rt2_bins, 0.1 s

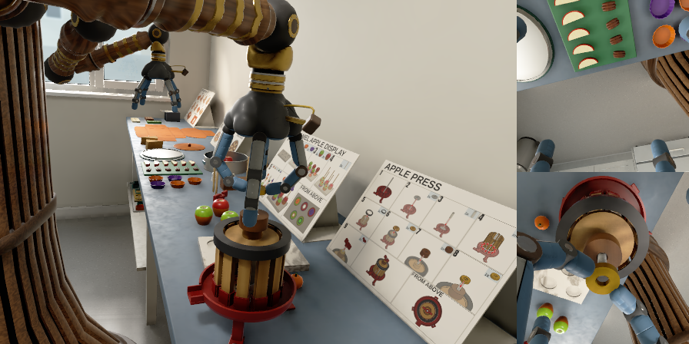R 535 -366 262, 0 0 -100, -98 19 0, 30, tips 0 -25 162, 116 0 177, 0 25 162, -119 0 176. L 217 601 287, 0 0 -100, 71 -71 0, 195, tips 0 110 179, 110 0 179, 0 -110 179, -110 0 179. Base. Camera 451 -978 479, 13 95 -28, 99 -11 9

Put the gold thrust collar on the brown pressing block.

0 128 128 127 128 128 128 235 128 128 128 128 128 128 128 128 128 128 128 128 128 128 128 128 128 128 0 128 128 128 128 128 128 128 128 128 128 128 128 128 128 128
